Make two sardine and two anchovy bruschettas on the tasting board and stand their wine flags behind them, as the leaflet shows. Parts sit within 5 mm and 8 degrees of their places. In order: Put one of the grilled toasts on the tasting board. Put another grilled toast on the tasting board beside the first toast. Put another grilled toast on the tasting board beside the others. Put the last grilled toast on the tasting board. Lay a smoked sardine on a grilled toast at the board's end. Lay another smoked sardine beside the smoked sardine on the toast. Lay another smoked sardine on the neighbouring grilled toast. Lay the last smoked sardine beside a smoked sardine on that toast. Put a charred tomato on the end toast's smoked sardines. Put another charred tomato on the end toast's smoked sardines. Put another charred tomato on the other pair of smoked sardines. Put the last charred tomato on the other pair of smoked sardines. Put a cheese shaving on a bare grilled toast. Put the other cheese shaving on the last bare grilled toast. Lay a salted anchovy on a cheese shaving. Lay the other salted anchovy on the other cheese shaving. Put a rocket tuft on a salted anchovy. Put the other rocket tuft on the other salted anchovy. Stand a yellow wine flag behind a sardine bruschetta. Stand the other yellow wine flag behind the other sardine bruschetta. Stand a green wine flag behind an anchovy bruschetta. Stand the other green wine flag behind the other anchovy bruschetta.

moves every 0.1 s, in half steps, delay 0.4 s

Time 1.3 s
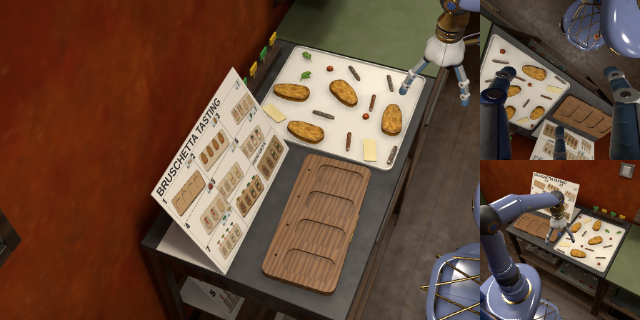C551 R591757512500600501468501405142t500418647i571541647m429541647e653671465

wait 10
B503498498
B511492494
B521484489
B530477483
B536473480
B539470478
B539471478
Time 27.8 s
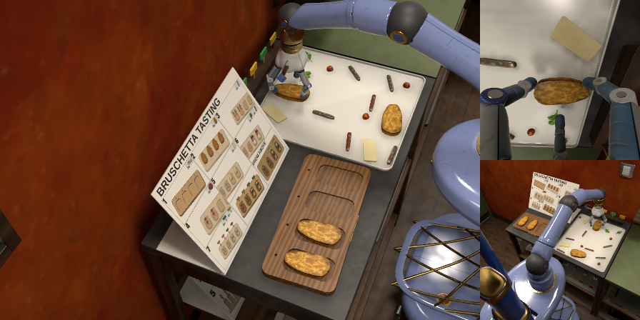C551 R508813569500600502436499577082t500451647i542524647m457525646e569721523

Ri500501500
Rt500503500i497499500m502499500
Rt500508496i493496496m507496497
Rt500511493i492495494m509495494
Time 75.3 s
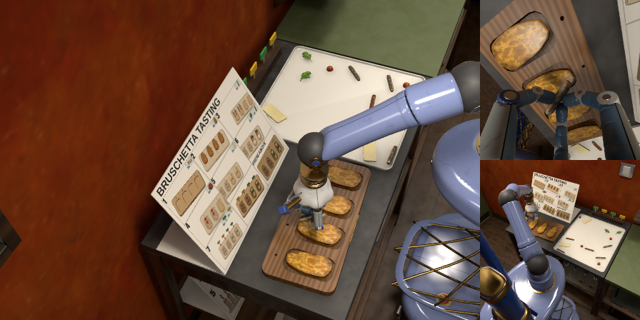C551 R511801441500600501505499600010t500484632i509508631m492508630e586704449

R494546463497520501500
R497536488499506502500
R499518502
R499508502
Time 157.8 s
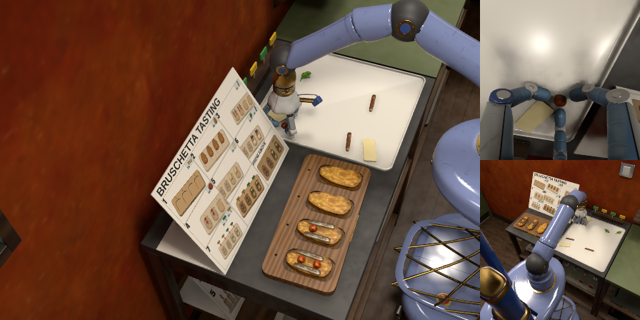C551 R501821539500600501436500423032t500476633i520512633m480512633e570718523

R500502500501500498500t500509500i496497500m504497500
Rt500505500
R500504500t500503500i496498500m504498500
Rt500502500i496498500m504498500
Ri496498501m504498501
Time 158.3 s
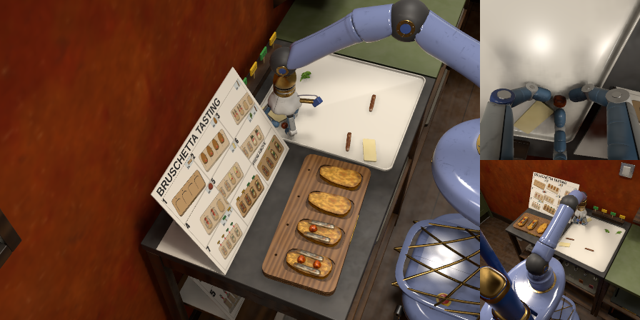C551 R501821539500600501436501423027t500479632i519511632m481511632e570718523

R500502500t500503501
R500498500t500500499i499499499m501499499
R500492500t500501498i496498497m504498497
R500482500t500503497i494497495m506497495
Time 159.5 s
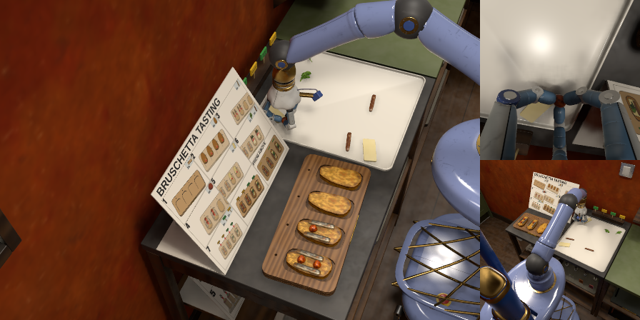C551 R501814539501600501436501423014t500484631i512508631m487506631e572715522

R502480496500498500500
R507462488501496503500
R523448466500492504500
R541444439502484505500
R558458414504476506500
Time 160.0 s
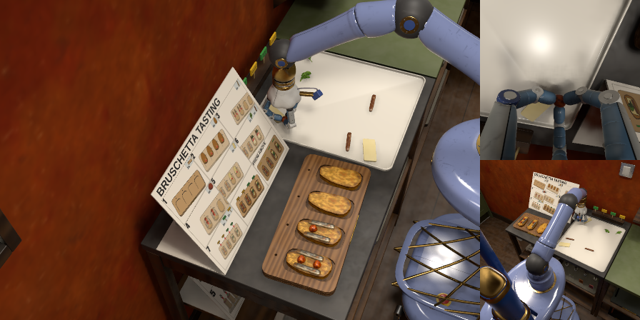C551 R501814538501600501436501423014t500485631i512507631m487506631e572714522

R570476395505472509500
R573490385507468509500
R571496384507464509500
R561500381507462509500i496495497m507498497
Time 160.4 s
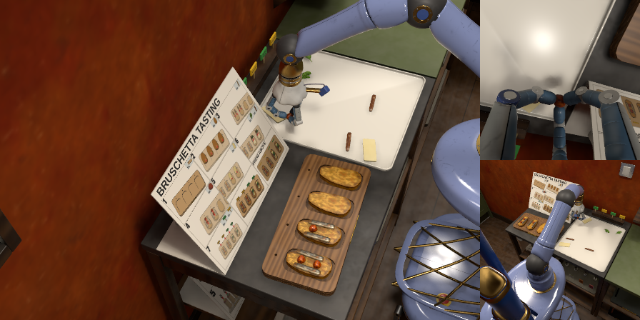C551 R507803529497600502443500418014t500485631i512507631m487506631e581699516

R553500375509462508500
R538500369511464509500
R523500369511464509500
R506500368509464508500
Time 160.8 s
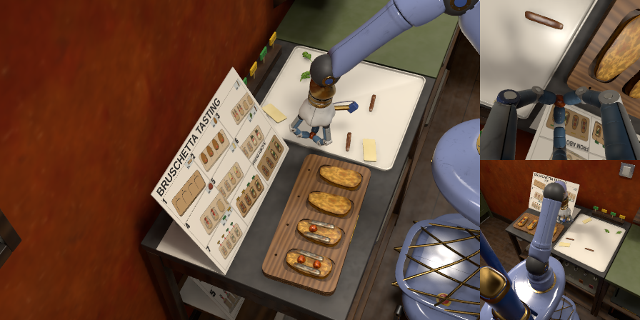C551 R522801502486599506468501405014t500485631i512507631m487506631e592686504

R492502366510466507500
R482506369510470507500
R478512373509474508500
R482526399507482505500
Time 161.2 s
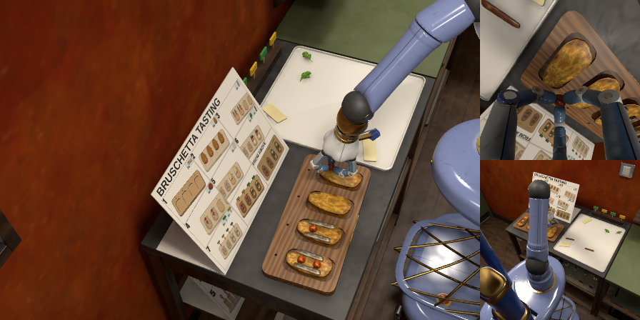C551 R527801478478597509490507401014t500484631i513507632m487507632e595683490

R487538427505490504500
R492540462501494503500
R499532487
R501518498
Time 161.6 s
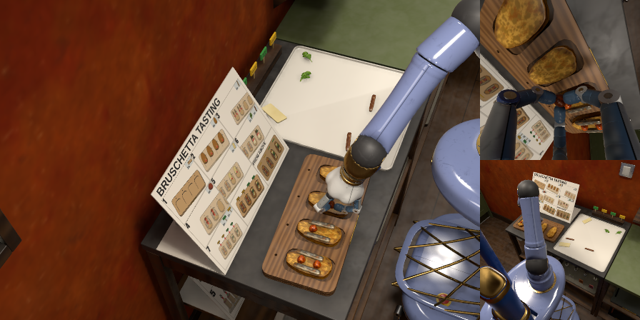C551 R523804449472595512512516402014t500484632i513507632m487507632e589689476

hold
R499500502
hold
R499500502
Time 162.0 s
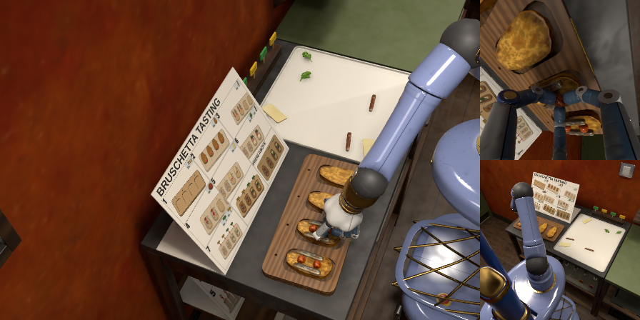C551 R522811444470595512514517402014t500484632i513507632m487507632e585693471

hold
hold
hold
R500500500t500502499i497497498m503499498
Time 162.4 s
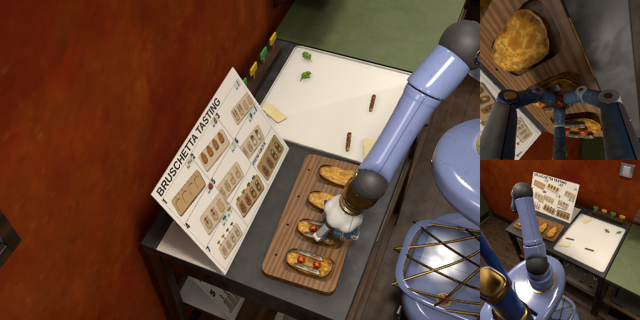C551 R521811444470595512514516402014t500484632i513507632m487507632e585693471

R500502500t500501500i499500500m501500500
Rt500499500i501501500m499501500
R500498500t500498500i502501500m498501500
R500486500t500497500i502501500m498501500
R500474500t500498500i503501500m497502500
R502462501i502501500
R502458501i501501500
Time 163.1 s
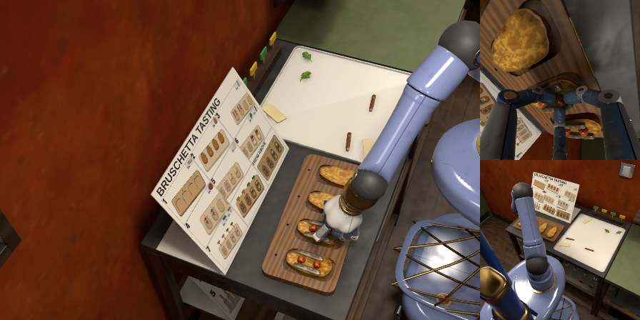C551 R521811444470595512514516402016t500483632i514508632m487507632e585693471

R500472500
Rt500500501
hold
hold
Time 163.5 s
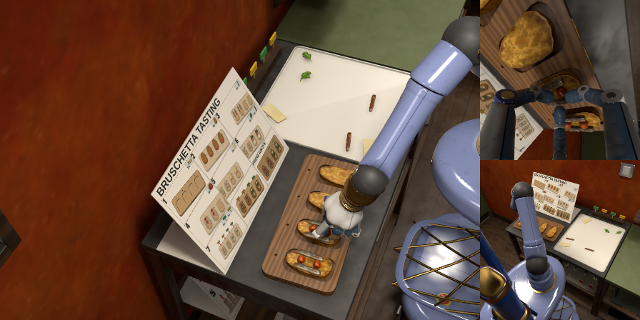C551 R522805444470595512514516402021t500481632i516509632m484509632e588690474

R512500518498504499500t500497500i503502500m498502500
R522500540496510498500t500491500i508505500m493504500
R536498569493518495500t500487501i512507501m488507501
R546498591491524492500t500487504i512507505m487507505
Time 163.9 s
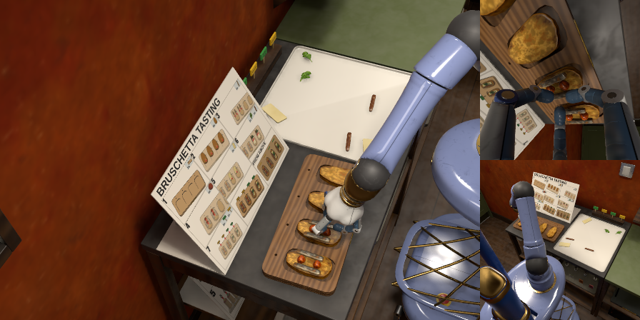C551 R521803444470595512514516402022t500481633i516509632m484509632e588689474

R558496609488532488500
R563496618486540487500
R565498623485544485500i502501501
R563498622485546483500
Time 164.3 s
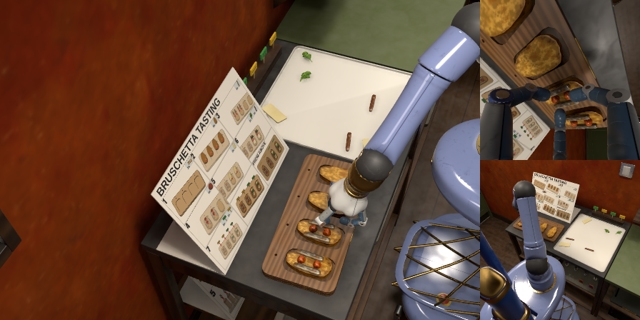C551 R527803454473596511505513401042t500471633i525514633m475514633e593684481

R563498622488544482500
R563498622490544483500
R560498615492538483500
R555498601495530487500
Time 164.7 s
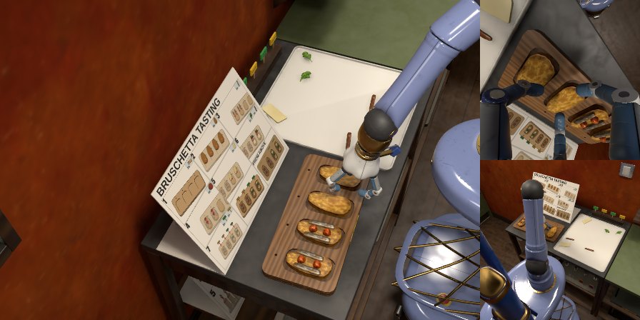C551 R541803478484599506477502403055t500465637i531518637m469518637e603679493

R542500576498520490500
R529500554499514493500
R514498528
R506498511
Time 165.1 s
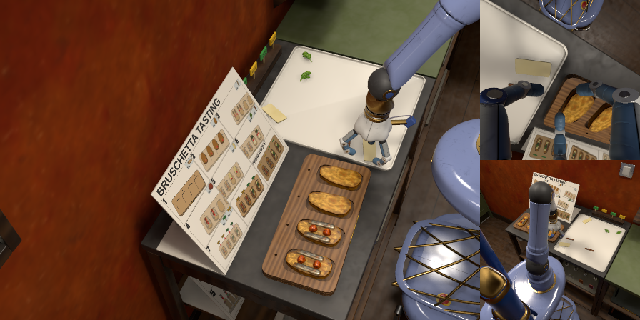C551 R556802505497600501448499414056t500465637i531518637m469518637e610677502

hold
hold
hold
hold
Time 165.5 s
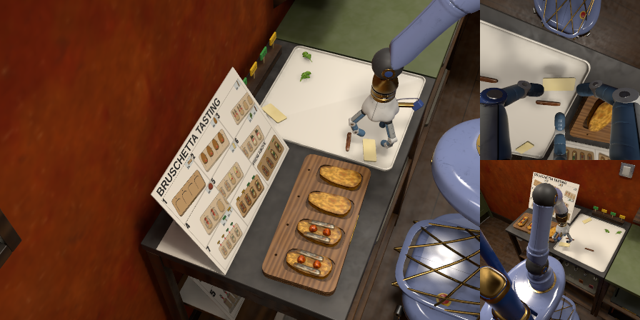C551 R560802512500600500443500418056t500465637i531518637m469518637e611676505

hold
R500524500
R499548502
R501568503
R502574501
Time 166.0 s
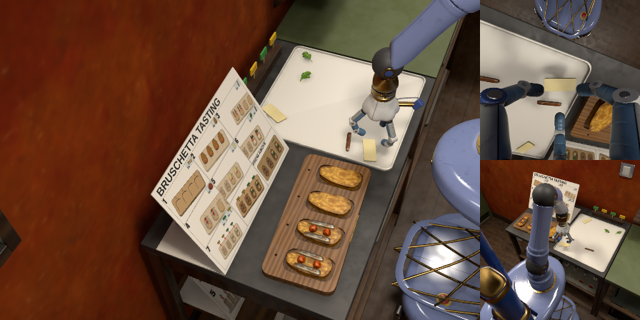C551 R560802512500600500443500418056t500465637i531518637m469518637e611676505

R503560499
R500538500
R502516501
R502506501t500500499
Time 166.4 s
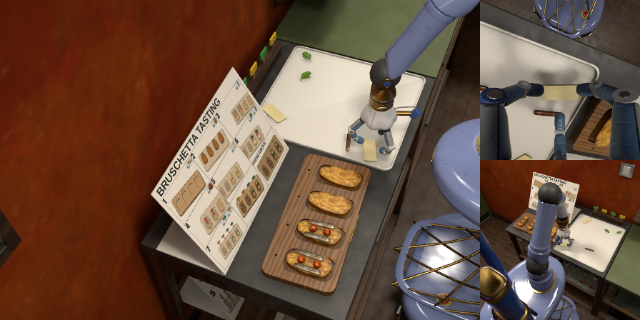C551 R560815513500600500443500418056t500465637i531518637m469518637e601682509

hold
hold
Rt500506497i495497496m506497496
Rt500511497i490495496m510495496
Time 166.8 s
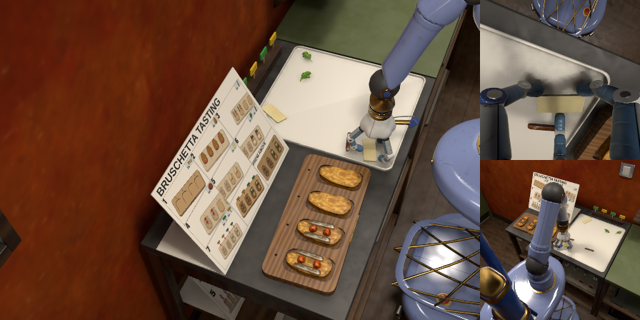C551 R560819513500600500443500418055t500465636i531518636m469518636e597684510

Rt500501500i496498499m504498499
Rt500499501i497499500m503498500
hold
Rt500502498i497499497m504498497
Rt500503497i496499497m504498496
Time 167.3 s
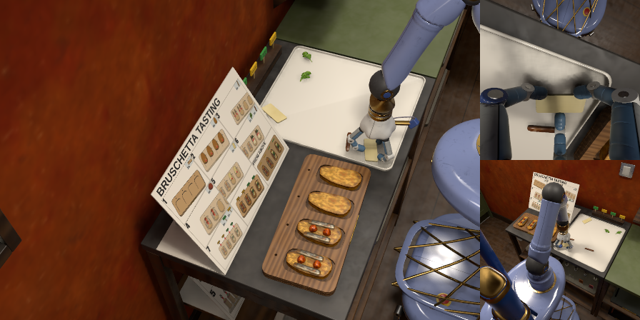C551 R560820513500600500443500418044t500470634i526514634m473516634e597684510

Rt500504497i495498497m505497496
R500496500t500505498i494498498m507496497
R500492500
R500484500t500505499m509495497
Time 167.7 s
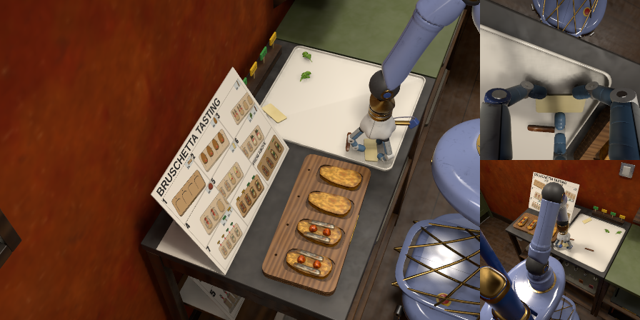C551 R560820513500600501443501418043t500471632i525513632m474515632e597684510

R500476500i495500499m510493496
R500474500t500504499i495500498m511493495
R500474500
R500480500
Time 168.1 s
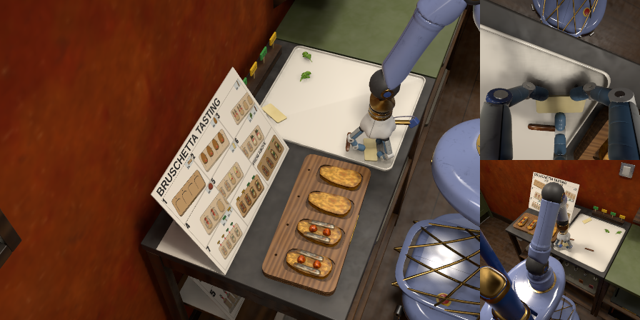C551 R560818513500600501443500418040t500473632i523511631m473516633e598683509

hold
hold
Rt500504498i494501498m510492494
hold
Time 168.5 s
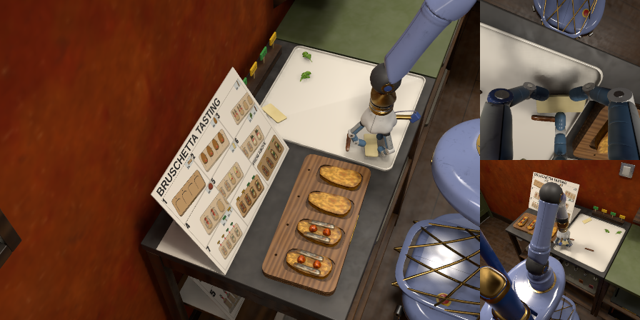C551 R560813513500600501443500418039t500473632i522511631m473516634e602681508

R499488497500498500500
R496470494500496500500i495502499
R482454477500482500500
R462448451500462500500
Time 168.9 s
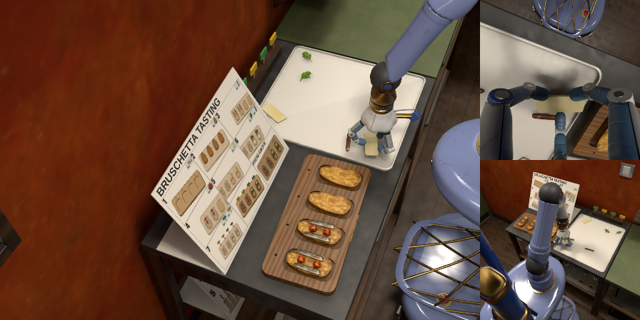C551 R560813513500600501443501418039t500474632i522511631m473516634e603681508

R445458429500442500500i495498497m511494495
R436474416500428500500e473508482
R432488410500420500500
R432496408500418500500i495501499
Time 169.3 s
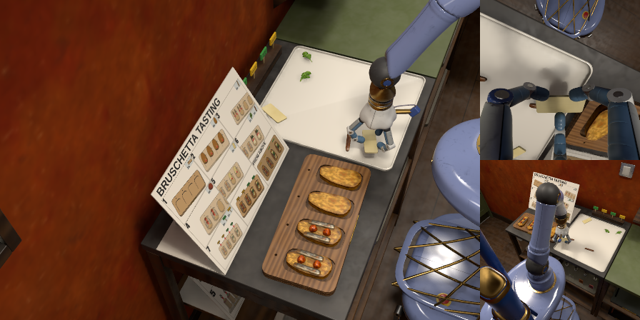C551 R556805507500600501455501411039t500474632i521511631m473516634e607678505

R431502408498418499500
R429508405498420499500
R434520414499434502500
R446534427498452504500
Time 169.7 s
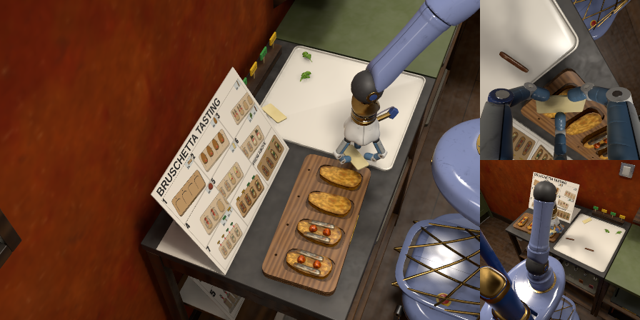C551 R542801489500600501510501400037t500474632i521509630m473516634e599682502

R464542452499474502500
R483540478499490502500i496502498m511492494
R495528496
R501512503
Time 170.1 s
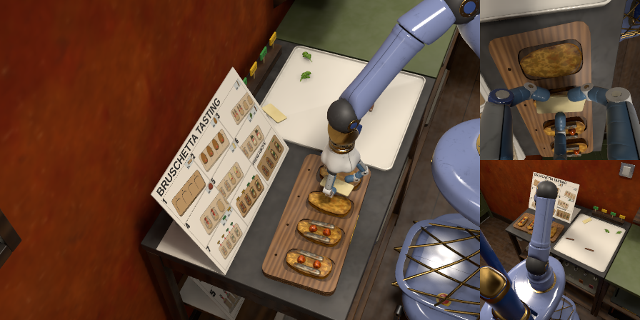C551 R527807470500600501557501418037t500475632i520509631m473516634e584691500

hold
hold
R500500500i496503499
hold
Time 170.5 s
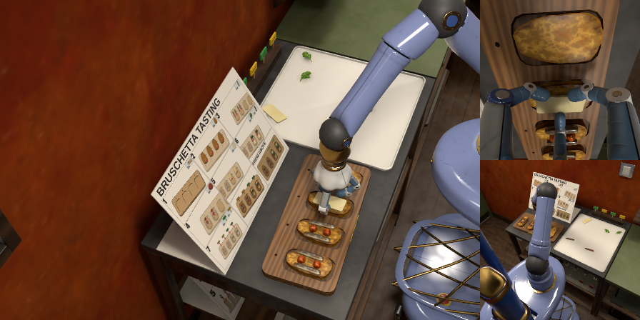C551 R526812469500600501559501419037t500475632i520509630m473516634e580695499

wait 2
R502500501t500501499i498502500m506496497
R502502501t500499500i500499500m501500500
Ri501500500m499500501
R500498500t500498500i502501500m498501503
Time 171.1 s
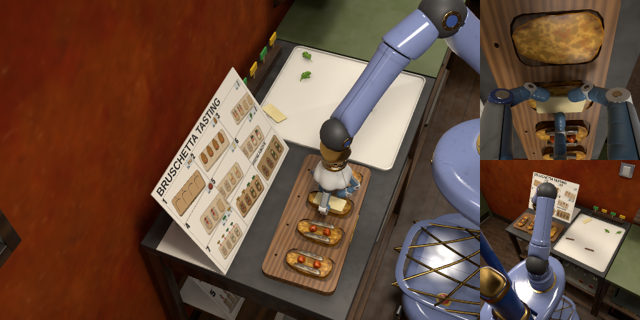C551 R526812469500600501559501419037t500475632i520509630m473516634e580695499

R500488500t500497500i503502500m497502504
R501476503500502500500t500495501i505503501m497502505
R503462519t500494503i507505504m497502503
R505454544500504500500i506505504m499500500
R509462582500510500500i504504503m501499497
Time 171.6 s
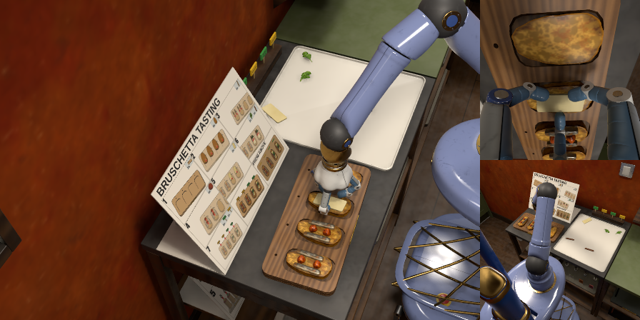C551 R526811469500600501559501419041t500473632i522510630m470517637e580695499

R511476613500516500500m502498495
R504490630498520499500i501502501m502499497
R492496636501522498500t500499500
R474500634501522498500i500501500
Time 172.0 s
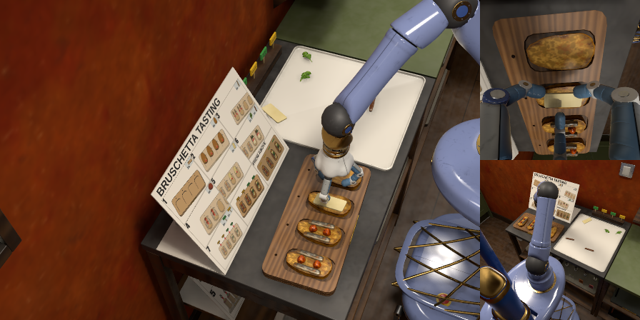C551 R528802481499600501554501416052t500467635i529516634m469518637e587690503

R457500627500524500500
R441502625500526500500
R431502621502526501500
R425502616502524501500
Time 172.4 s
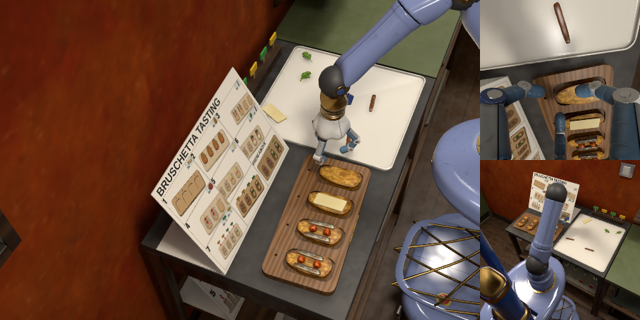C551 R526801506500600500542500409052t500466635i529517635m471517635e591690514

R421502610502522501500
R422502602502520501500
R430502588504516502500
R446502566503510503500
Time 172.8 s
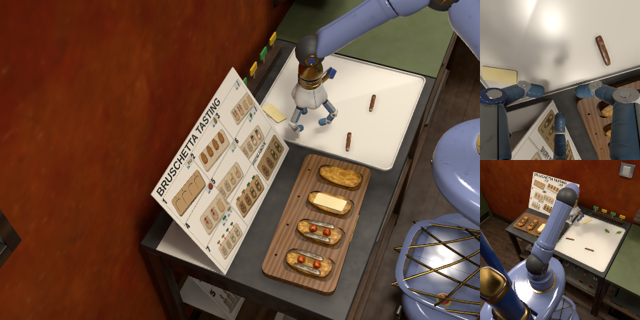C551 R513802531501600500525500403052t500466635i529517635m471517635e584701524

R462502545501506503500
R477500523
R491500507502502501500
hold
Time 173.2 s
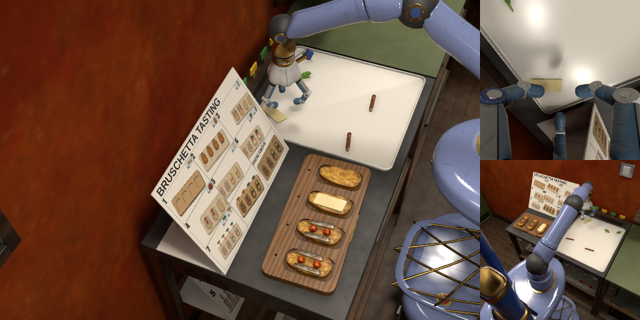C551 R498802552501600500513500401052t500466635i529517635m471517635e574717529

hold
hold
hold
hold
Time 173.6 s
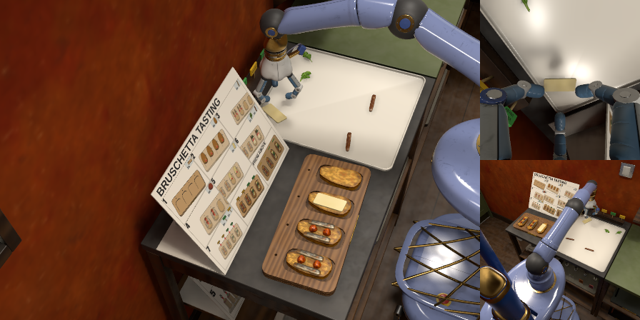C551 R496802553501600501512501401052t500466635i529517635m471517635e572722530

R500522500t500499501i502501502m498501502
R500546500500498500500
R497568501
R497576501
R500562500
R500538500
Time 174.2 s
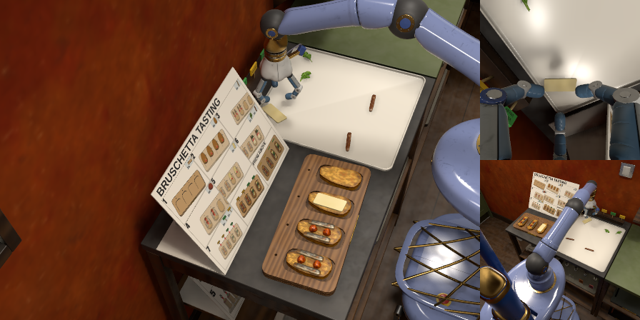C551 R496805553501600501512501401054t500465635i530518636m470518636e571724530

R500516500
hold
Ri500500501
hold
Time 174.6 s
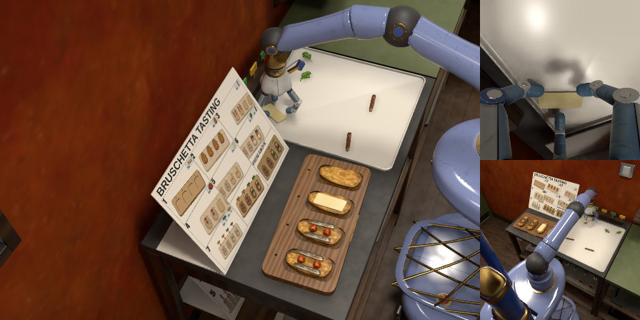C551 R496820553501600501513501401056t500465635i531518637m469518637e569730531

Rt500502500i497498497m503498497
Rt500508497i492496496m508496496
Rt500501500i498499500m502499500
Rt500502499i497498500m503498500
Ri497499499m503498499
Rt500502499
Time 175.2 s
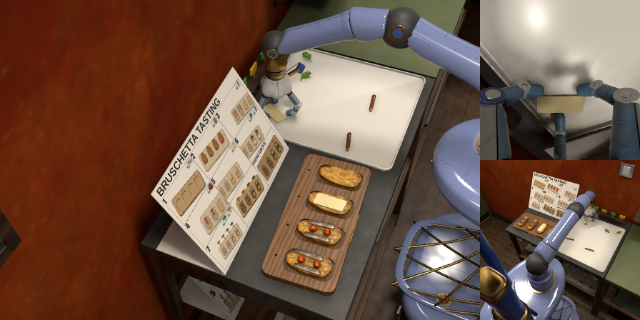C551 R496820554500600501513501401052t500466635i530517635m471517635e569730531

Rt500502499
Rt500504497i495498496m505497496
hold
R500494500i496499498
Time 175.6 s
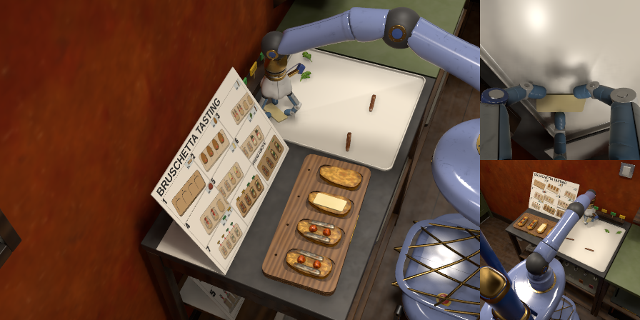C551 R496820553500600501513501401045t500469634i526515634m474515634e569730531

R500488500t500503499
R500480500t500503499i497500499m507496497
R500474500i496500499
R500472500t500504498i495500498m508495496
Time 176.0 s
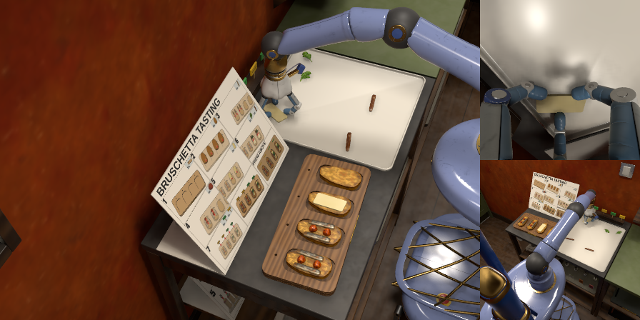C551 R496820554500600501513501401042t500471632i524513631m474515633e569730531

R500476500
R500486500m508494496
R500494500t500503499
Ri496501499
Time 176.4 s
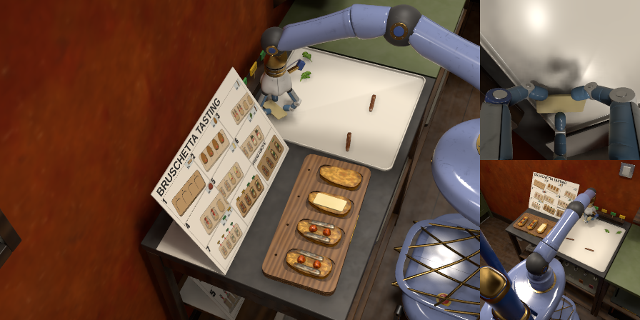C551 R496815554500600501513501401041t500472632i524512631m474516633e570728531

hold
R501496498
R503480497
R508460491500496500500
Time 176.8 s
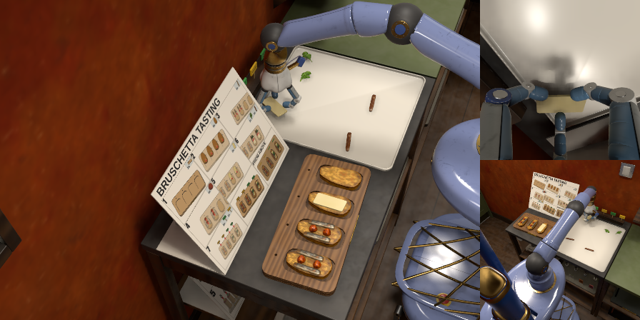C551 R496813553500600501513501401041t500472632i523512631m473516633e570727530

R527448466500492500500i496502500
R549446440500486500500
R568462416500478500500
R579482401501474498500
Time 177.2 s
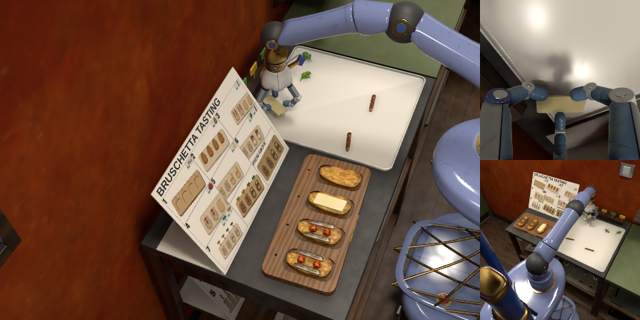C551 R497809553500600501513501401041t500472632i523512631m473516633e572723530

R582496389499470497500t500503499i496499498m508495496
R578500383499470497500
R572500381499470497500
R567500378499470497500
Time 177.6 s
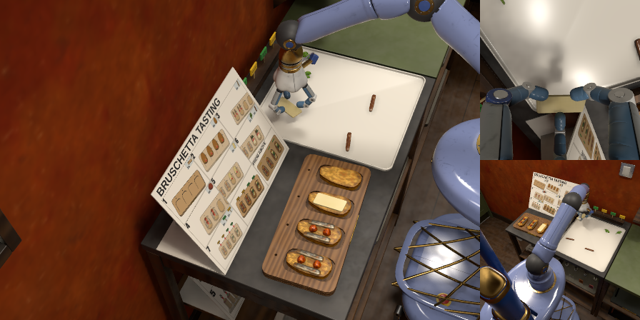C551 R509802537499600502527502404041t500472632i523512632m473515633e582703525

R563506377498470499500
R559514382498474499500
R548528403499482497500
R534540430499488497500
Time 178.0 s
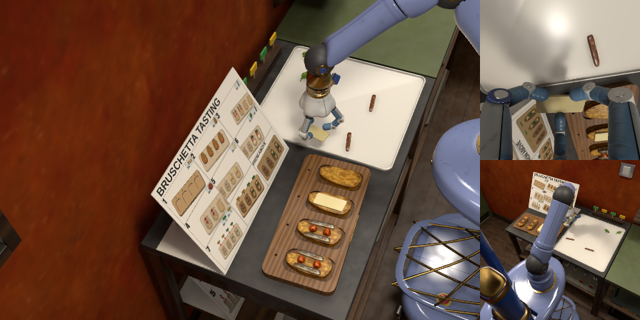C551 R524802512499600502547502412040t500473632i522511631m473515633e590691516

R518542462
R507534488
R501520498
R499508502
